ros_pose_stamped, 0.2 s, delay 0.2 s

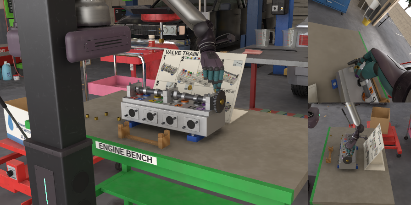R 463 -222 177, 1 -1 -100, -70 -71 0, 3, tips 17 34 124, 16 58 125, 7 45 63, -10 43 56, -22 42 51. Base. Camera -734 -826 499, 77 57 -27, 59 -81 -3
pose: {position: {x: 0.4632, y: -0.2220, z: 0.1773}, orientation: {x: 0.925, y: -0.381, z: 0.004, w: 0.001}}
gripper: {position: 0.0027}
thumb: {thumb_x: 0.0167, thumb_y: 0.0338, thumb_z: 0.1245}
index: {index_x: 0.0161, index_y: 0.0578, index_z: 0.1251}
middle: {middle_x: 0.0068, middle_y: 0.0450, middle_z: 0.0627}
ring: {ring_x: -0.0102, ring_y: 0.0429, ring_z: 0.0561}
little: {little_x: -0.0219, little_y: 0.0415, little_z: 0.0513}
base: {forward: 0.0000, left: 0.0000, turn_left: 0.000}

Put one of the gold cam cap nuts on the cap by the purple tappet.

pose: {position: {x: 0.4649, y: -0.2224, z: 0.1777}, orientation: {x: 0.720, y: -0.694, z: -0.003, w: 0.000}}
gripper: {position: 0.0000}
thumb: {thumb_x: 0.0183, thumb_y: 0.0456, thumb_z: 0.1210}
index: {index_x: 0.0176, index_y: 0.0483, index_z: 0.1221}
middle: {middle_x: 0.0068, middle_y: 0.0451, middle_z: 0.0629}
ring: {ring_x: -0.0104, ring_y: 0.0432, ring_z: 0.0560}
little: {little_x: -0.0212, little_y: 0.0408, little_z: 0.0520}
